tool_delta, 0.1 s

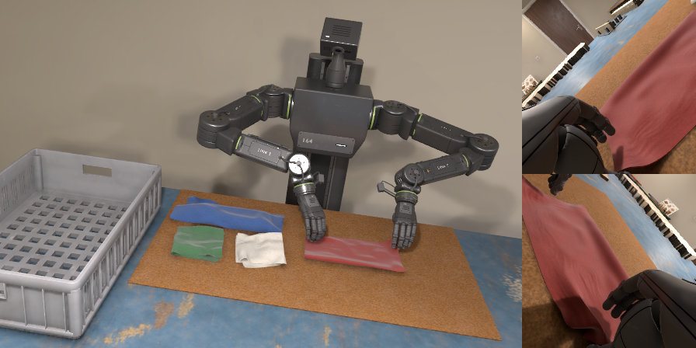R 233 784 1336, 2 100 -4, 45 -5 -89, 40, tips 13 13 104, 18 66 105, 3 65 105, -10 66 102, -23 68 92. L 474 779 1325, -4 98 -17, 20 17 96, 42, tips 12 -12 104, 18 -67 106, 3 -67 105, -10 -67 102, -23 -68 92. Base. Camera 807, 4 41 91, 99 -10 0

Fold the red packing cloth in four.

R501500501500500500491t500505500i500495500m500495500r500495500l500496500 L500500501500500500491t500495500i500505499m500505500r500505500l500503500
